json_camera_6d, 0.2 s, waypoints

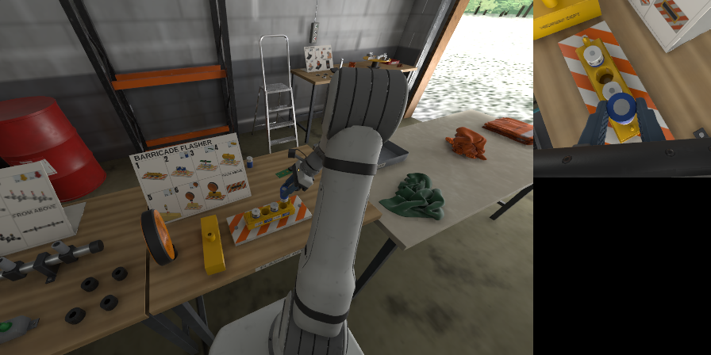R 72 49 771, -57 61 54, 0 -66 75, 32. Base. Camera 1559, 0 -75 -66
{"arm": {"position": [0.072, 0.049, 0.771], "rotation": [-0.820, -0.432, -0.376, 0.004, -0.661, 0.750], "gripper": 0.032}, "base": [0.000, 0.000, 0.000]}

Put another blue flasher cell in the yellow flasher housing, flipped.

{"arm": {"position": [0.070, 0.068, 0.787], "rotation": [-0.788, -0.454, -0.415, -0.017, -0.658, 0.753], "gripper": 0.001}, "base": [0.000, 0.000, 0.000]}
